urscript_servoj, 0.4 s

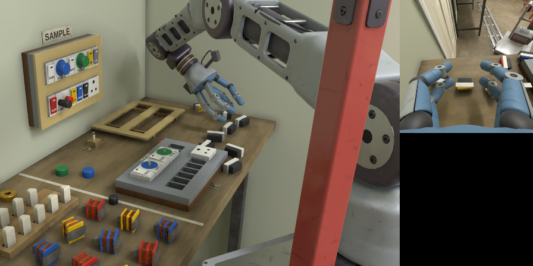R joints 2 74 43 -32 106 -126, 904 -144 850, -64 -49 -60, -61 79 0, 51, tips 18 -34 147, 18 34 147, -18 34 147, -18 -34 146. Torso joints 381. Base. Camera -35 469 1265, 80 -45 -40, -47 -88 5
servoj([0.0282, 1.2935, 0.7565, -0.5526, 1.8509, -2.1910])
rq_move(151)
set_thumb([0.018, -0.034, 0.147])
set_index([0.018, 0.034, 0.147])
set_middle([-0.018, 0.034, 0.147])
set_ring([-0.018, -0.034, 0.146])
set_torso([0.381])
set_base([0.000, 0.000, 0.0000])

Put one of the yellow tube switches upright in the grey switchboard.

servoj([0.0362, 1.3364, 0.6841, -0.5577, 1.8879, -2.1989])
set_base([0.000, 0.000, -0.0001])
